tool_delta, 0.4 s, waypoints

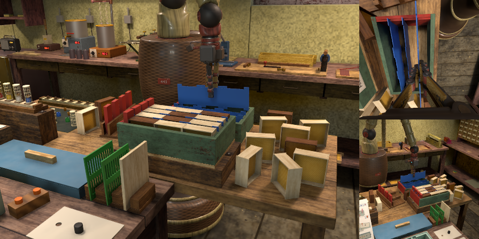R 114 331 1176, 4 100 -1, 42 -1 91, 1. Base. Camera 1211, -1 35 94, 100 2 0

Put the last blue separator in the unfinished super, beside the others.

R498500513501505499499
